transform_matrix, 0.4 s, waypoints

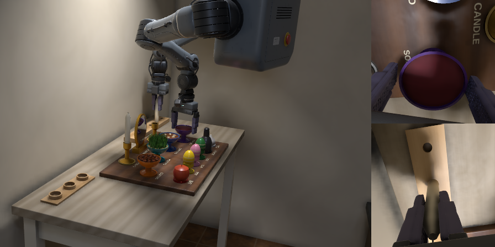R 586 -265 93, 0 0 -100, -97 -26 0, 19. L 338 -131 76, 0 0 -100, 100 -1 0, 94. Base. Camera -578 1336 634, 50 -81 -30, -84 -54 7
right matrix: 0.259 -0.966 -0.002 0.586 -0.966 -0.259 0.000 -0.265 0.000 0.002 -1.000 0.093; gripper: 0.019
left matrix: 0.008 1.000 0.002 0.338 1.000 -0.008 0.002 -0.131 0.002 0.002 -1.000 0.076; gripper: 0.094
base: 0.000 0.000 0.000

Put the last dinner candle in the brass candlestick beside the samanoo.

right matrix: 0.259 -0.966 0.002 0.581 -0.966 -0.259 0.001 -0.257 0.000 -0.002 -1.000 0.143; gripper: 0.015
left matrix: 0.007 1.000 0.000 0.333 1.000 -0.007 0.003 -0.122 0.003 0.000 -1.000 0.126
